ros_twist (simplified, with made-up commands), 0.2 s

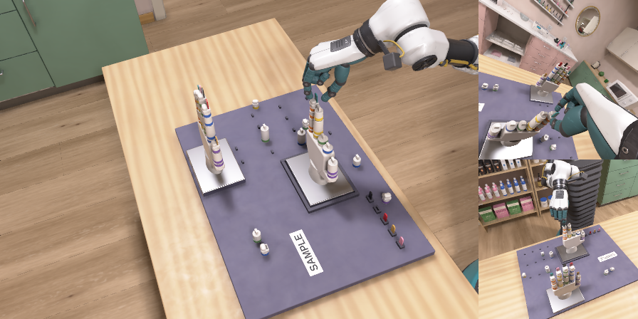R 557 -496 1097, 19 -10 -98, 79 -57 21, 6, tips 15 32 125, 15 63 126, 6 43 74, -10 41 66, -22 40 58. Base. Camera 1010 107 1783, -25 -60 -76, -87 49 -9

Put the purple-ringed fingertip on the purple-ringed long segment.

twist: {linear: {x: -0.014, y: 0.028, z: 0.088}, angular: {x: 0.01, y: 0.01, z: 0.09}}
gripper: {position: 0.006}
thumb: {thumb_x: 0.000, thumb_y: 0.000, thumb_z: 0.000}
index: {index_x: 0.000, index_y: 0.000, index_z: 0.000}
middle: {middle_x: 0.000, middle_y: 0.000, middle_z: 0.000}
ring: {ring_x: 0.000, ring_y: 0.000, ring_z: 0.000}
little: {little_x: 0.004, little_y: -0.005, little_z: 0.004}
cmd_vel: {linear: {x: 0.000, y: 0.000}, angular: {z: 0.00}}
